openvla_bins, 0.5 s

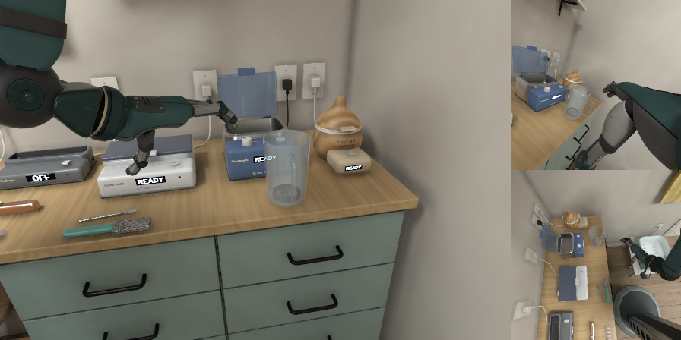R -112 -32 528, 16 54 82, 87 -48 15, 96, tips 15 -37 106, 21 130 107, 4 130 108. Camera 1198, -4 -89 -46

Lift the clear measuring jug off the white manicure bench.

208 77 181 155 136 180 255 128 128 128 128 128 128 128 128 128
